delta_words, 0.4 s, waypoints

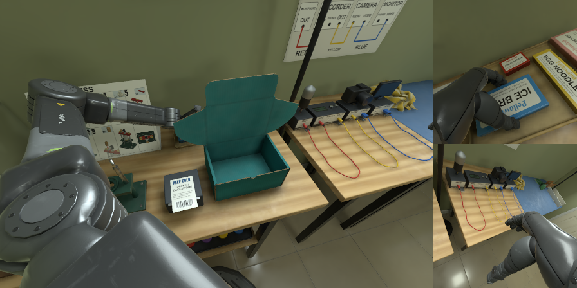R 442 248 241, 0 100 -1, 61 0 79, 96, tips 15 -12 123, 21 106 124, 4 106 125, -13 107 122, -28 104 102. L -118 572 620, 33 94 9, 28 0 -96, 75, tips 15 -3 126, 23 -93 126, 6 -93 125, -10 -40 60, -21 -40 54. Base. Head 37 46. Camera 594, 0 73 69, 100 0 0

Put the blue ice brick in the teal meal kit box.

R right 0 L up 12 near 1 tipaway 0 close 15t501475499i499513500m499514499r500499497l500499497 B500500500 E499500
